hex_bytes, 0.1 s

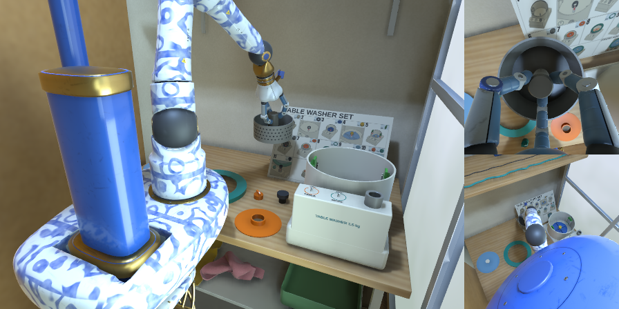R 151 297 1054, 26 89 37, 41 25 -88, 31, tips 0 -24 146, 18 11 146, -22 14 146. Base. Camera 569, 0 39 92, 100 0 0

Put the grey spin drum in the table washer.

8D29227997917EE87EE19800800800800800800800800800800800800
